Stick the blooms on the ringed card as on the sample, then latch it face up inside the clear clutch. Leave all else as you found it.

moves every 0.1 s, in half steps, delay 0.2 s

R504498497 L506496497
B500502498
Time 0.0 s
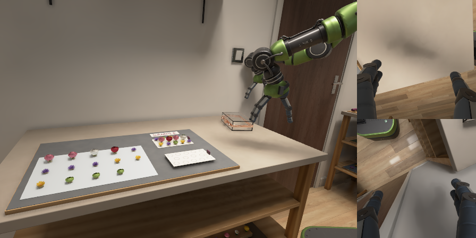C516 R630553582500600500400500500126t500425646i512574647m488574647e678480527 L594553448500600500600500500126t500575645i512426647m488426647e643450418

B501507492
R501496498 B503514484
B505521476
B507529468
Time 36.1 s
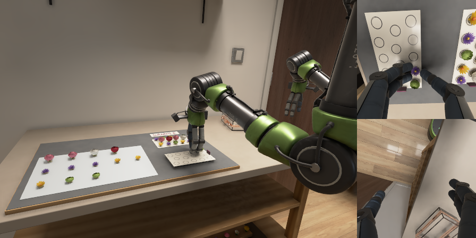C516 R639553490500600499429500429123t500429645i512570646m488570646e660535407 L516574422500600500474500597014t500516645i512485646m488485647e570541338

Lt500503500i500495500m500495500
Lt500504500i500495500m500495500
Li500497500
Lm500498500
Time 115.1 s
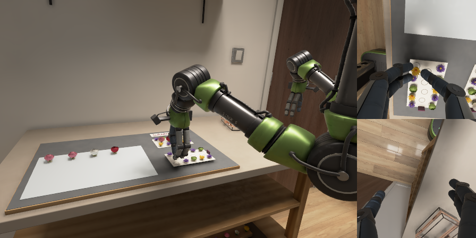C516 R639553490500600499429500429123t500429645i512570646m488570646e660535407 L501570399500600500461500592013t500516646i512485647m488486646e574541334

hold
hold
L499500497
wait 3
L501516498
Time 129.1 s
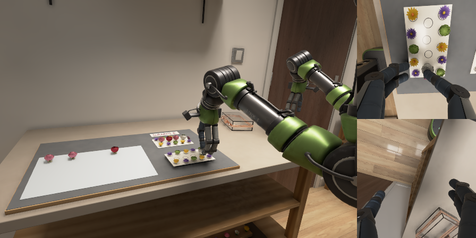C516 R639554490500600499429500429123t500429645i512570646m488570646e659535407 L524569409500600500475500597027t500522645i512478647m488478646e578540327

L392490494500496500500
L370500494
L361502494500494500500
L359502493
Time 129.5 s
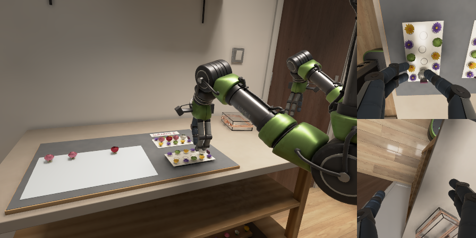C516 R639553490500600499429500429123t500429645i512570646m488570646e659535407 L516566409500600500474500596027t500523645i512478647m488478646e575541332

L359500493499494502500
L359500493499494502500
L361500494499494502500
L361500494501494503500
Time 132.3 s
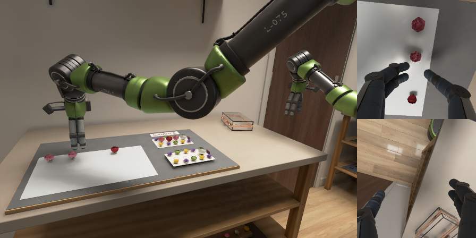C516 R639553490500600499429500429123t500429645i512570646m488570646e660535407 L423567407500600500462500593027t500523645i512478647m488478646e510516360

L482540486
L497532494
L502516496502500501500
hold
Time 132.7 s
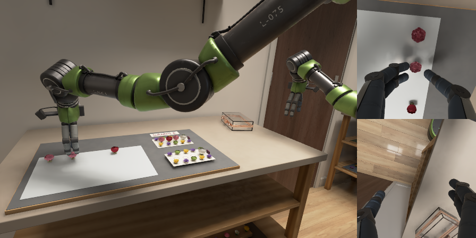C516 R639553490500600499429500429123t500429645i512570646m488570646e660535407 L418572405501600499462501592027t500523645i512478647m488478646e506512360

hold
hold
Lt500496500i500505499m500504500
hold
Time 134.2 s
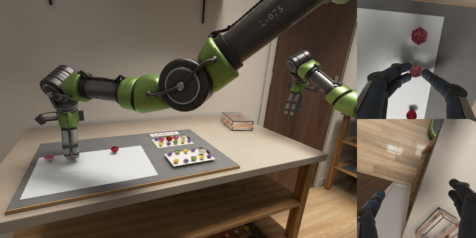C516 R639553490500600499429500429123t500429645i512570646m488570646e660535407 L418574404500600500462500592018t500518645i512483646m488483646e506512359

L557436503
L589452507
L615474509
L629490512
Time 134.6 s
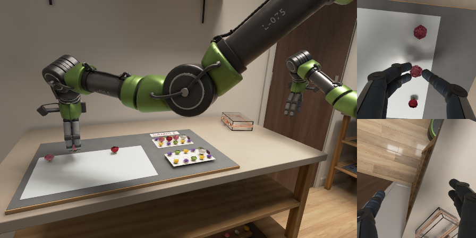C516 R639553490500600499429500429123t500429645i512570646m488570646e660535407 L421567405500600500462500592018t500518645i512483646m488484646e510515359

L636498514
L637500512
L637500512
L637500512
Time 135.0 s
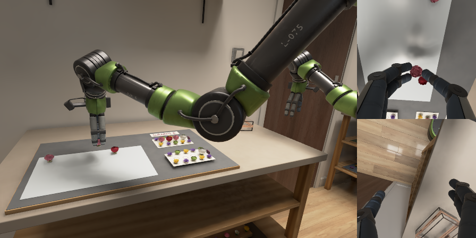C516 R639553490500600499429500429123t500429645i512570646m488570646e660535407 L441564407500600500462500592018t500518645i512483646m488484646e526527356

L634500513
L635500511
L635500511
L635500511
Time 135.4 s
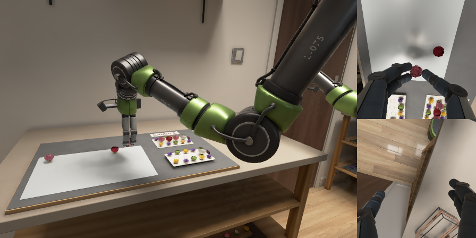C516 R639553490500600499429500429123t500429645i512570646m488570646e660535407 L464564409500600500462500592018t500518645i512483646m488484646e543536352

L634500513
L634500513
L634500513
L632500512
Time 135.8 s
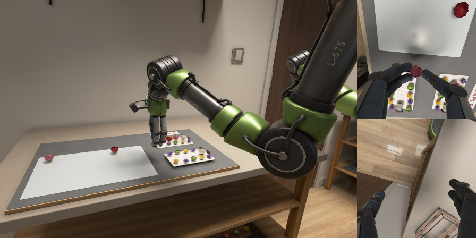C516 R639553490500600499429500429123t500429645i512570646m488570646e660535407 L487564411500600500462500592018t500518645i512483646m488484646e558540346

L613500508
L589500507
L554500504
L527500501
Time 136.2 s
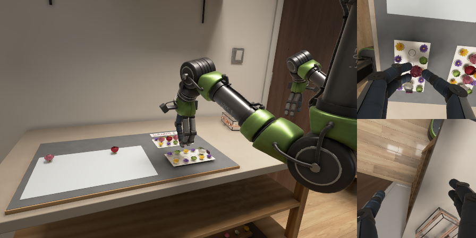C516 R639553490500600499429500429123t500429645i512570646m488570646e660535407 L508564413500600500462500592018t500518645i512483646m488484646e570541338

hold
hold
hold
hold
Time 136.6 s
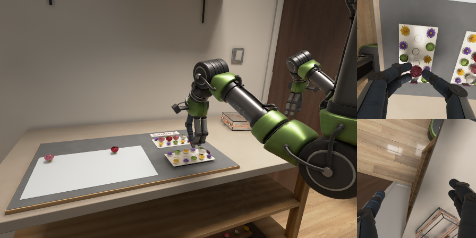C516 R639554490500600499429500429123t500429645i512570646m488570646e660535407 L515565413500600500462500592018t500518645i512483646m488484646e572541335

hold
hold
L501500498
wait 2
L500514500
L502528501499498502500
L502536501
L502536501
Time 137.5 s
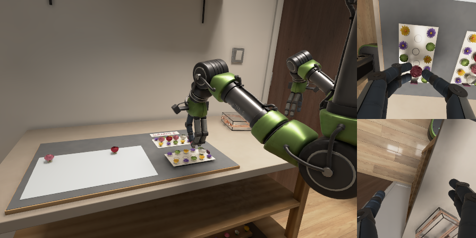C516 R639553490500600499429500429123t500429645i512570646m488570646e660535407 L515565413500600500462500592018t500518645i512483646m488484646e573541335

L501524498
hold
hold
hold
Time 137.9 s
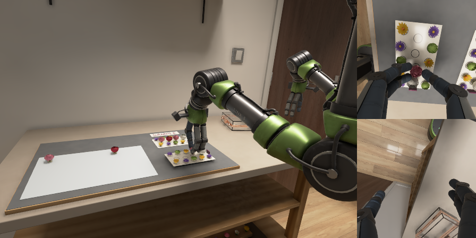C516 R639553490500600499429500429123t500429645i512570646m488570646e660535407 L515571414500600499461500592018t500518645i512483646m488484646e574541333

hold
Lt500499500i500502500m500501500
Lt500501500i500501500m500501500
Lt500502500i500498500m500498500
Lt500503500i500497500m500497500
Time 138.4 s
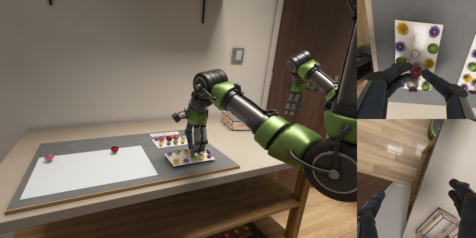C516 R639553490500600499429500429123t500429645i512570646m488570646e660535407 L515572413500600500461500592018t500518645i512483646m488484646e574541333

hold
Li500497500m500497500
Lt500501500m500497500
Lt500501500i500498500
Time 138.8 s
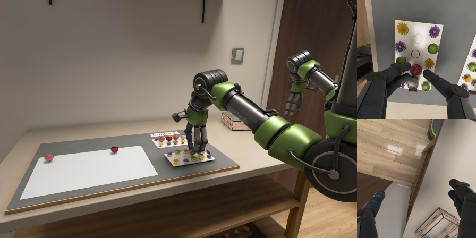C516 R639553490500600499429500429123t500429645i512570646m488570646e660535407 L515572413500600500461500592023t500521645i512481647m488482646e574541333

L501488498
L502472496
L507464483
L515474463
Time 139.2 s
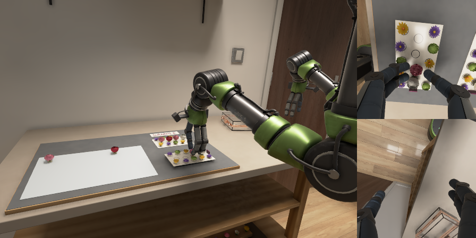C516 R639553490500600499429500429123t500429645i512570646m488570646e660535407 L515571413500600500461500592026t500522645i512479647m488479646e574541333

L518490458
L514502469
L506508485
L503510495
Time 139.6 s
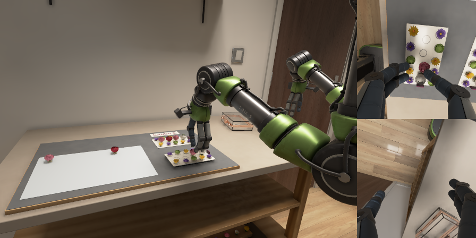C516 R639553490500600499429500429123t500429645i512570646m488570646e660535407 L517567408499600500461500592027t500523645i512478647m488479646e576541330

L501508498
hold
L501494498
L501480498
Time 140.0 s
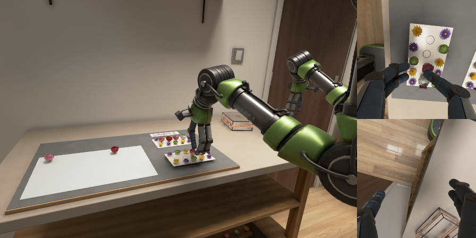C516 R639554490500600499429500429123t500429645i512570646m488570646e659535407 L518568408499600500461500592026t500522645i512478647m488479646e577541329

L476474503
L434480510
L393492518
L369500521
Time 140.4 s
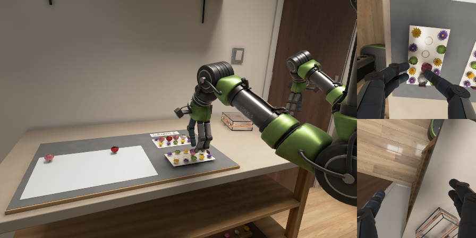C516 R639553490500600499429500429123t500429645i512570646m488570646e659535407 L516566408500600500461500592027t500522645i512478647m488479646e577541330

L362504521501500498500
L362504521
L363504520
L363502520
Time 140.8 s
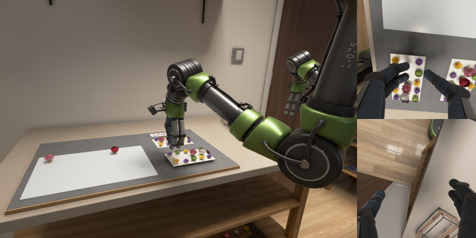C516 R639554490500600499429500429123t500429645i512570646m488570646e660535407 L495566412501600500461501592027t500522645i512478647m488479646e565541342

L362502521
L362502521
L373502521
L394500516
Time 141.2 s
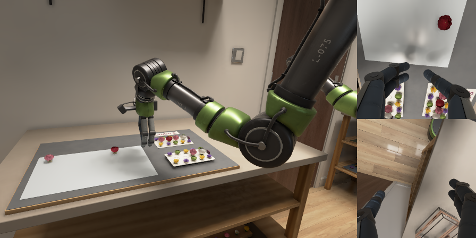C516 R639553490500600499429500429123t500429645i512570646m488570646e660535407 L471567416501600500461501592027t500522645i512478647m488479646e548537352

L426500511
L460498506
hold
hold
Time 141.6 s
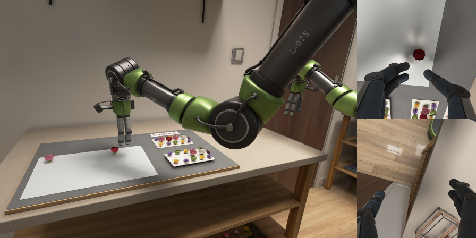C516 R639553490500600499429500429123t500429645i512570646m488570646e660535407 L454568419501600500461501592027t500522645i512478647m488479646e533531359

hold
hold
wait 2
L483506489
L469516481
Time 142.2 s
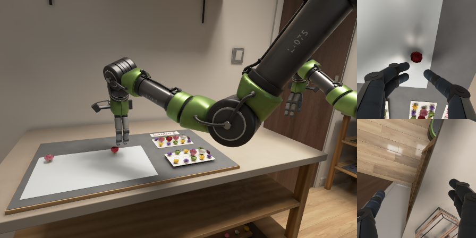C516 R639553490500600499429500429123t500429645i512570646m488570646e660535407 L453568419501600500461500592027t500522645i512478647m488479646e532530360

L468530483
L482540491
L496532495
hold
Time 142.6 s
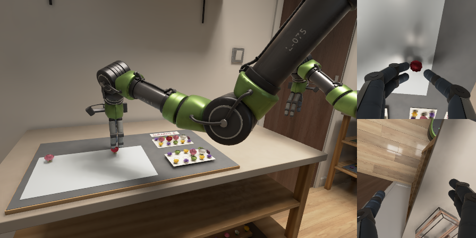C516 R639553490500600499429500429123t500429645i512570646m488570646e660535407 L448571417501600500461500592027t500522645i512478647m488479646e530529359

L503504499
hold
hold
hold
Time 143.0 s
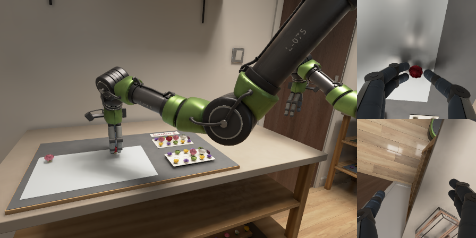C516 R639553490500600499429500429123t500429645i512570646m488570646e660535407 L448574417501600500461500592027t500522645i512478647m488479646e530529359

Lt500496500i500505500m500504500
hold
Lt500496500i500505500m500504500
Lt500496500i500502500m500504500
Lt500501500i500500499m500504500
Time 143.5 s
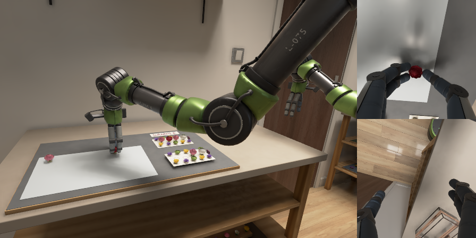C516 R639553490500600499429500429123t500429645i512570646m488570646e660535407 L448575417501600500461500592021t500520645i512481647m488482646e530529359

Lt500499500i500502500m500501500
Lt500497499i500504499m500501499
hold
L501496498t500496499m500501499
L501492498m500502500
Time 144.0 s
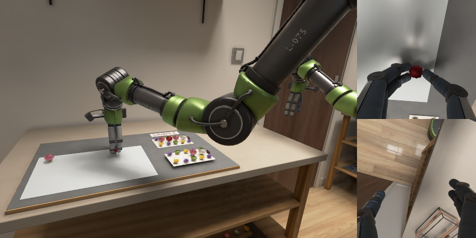C516 R639553490500600499429500429123t500429645i512570646m488570646e660535407 L448575417501600500461500592020t500519646i512482647m488483647e530529359

L506474497
L515448497
L539436496
L570444492
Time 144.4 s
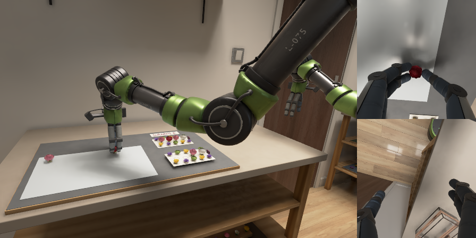C516 R639553490500600499429500429123t500429645i512570646m488570646e660535407 L448573417501600500461500592018t500518645i512483647m488483646e530529359

L600464488
L618482486
L627494486500498500500
L630500486
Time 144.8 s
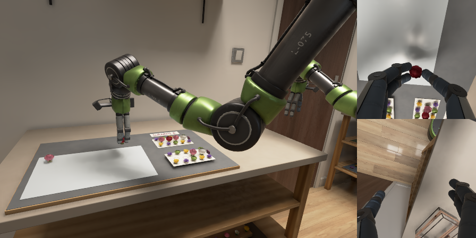C516 R639553490500600499429500429123t500429645i512570646m488570646e660535407 L457565416500600500461500592018t500518645i512483647m488483647e536532357

L630502486500500500500
L630502486
L630502486
L628502485500500500500
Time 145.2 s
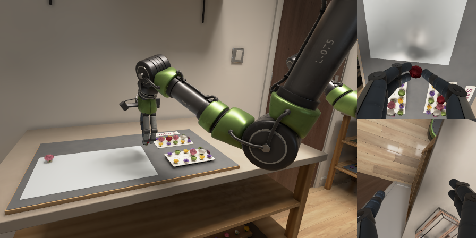C516 R639553490500600499429500429123t500429645i512570646m488570646e660535407 L478564413500600500460500592018t500518645i512483647m488483647e552538350

L618502486
L600502488
L569500489
L538500493
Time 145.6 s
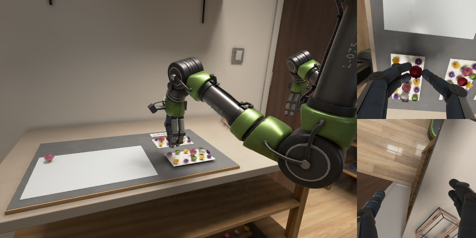C516 R639553490500600499429500429123t500429645i512570646m488570646e660535407 L500565411499600500461499592018t500518645i512483647m488483647e567541340

hold
hold
hold
L503514499499500497500
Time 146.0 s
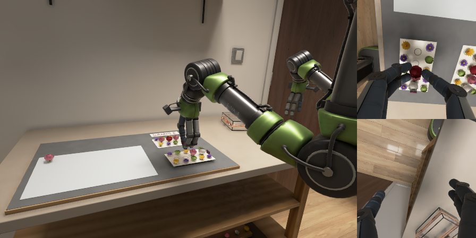C516 R639553490500600499429500429123t500429645i512570646m488570646e659535407 L509565410499600500461499592018t500518645i512483647m488483647e572541336

L504526497
L504536497
L501534498
L501524498
